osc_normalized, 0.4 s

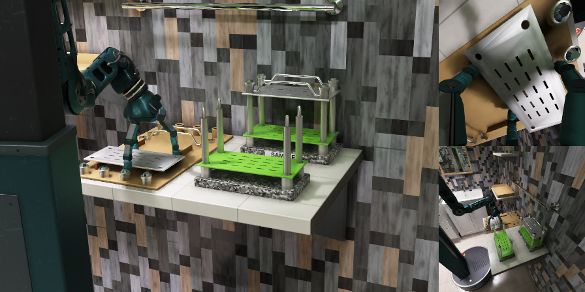R 411 -78 35, 0 -1 -100, -25 97 -1, 133, tips 0 -71 155, 75 43 150, -57 33 155. Base. Camera -944 -521 525, 93 18 -32, 18 -98 -3

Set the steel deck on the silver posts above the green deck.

[0.000, -0.076, 0.443, 0.000, 0.000, 0.000, -0.56, 0.000, 0.000, 0.000, 0.000, 0.000, 0.004, 0.013, -0.019, 0.000, 0.000, 0.000, 0.000]
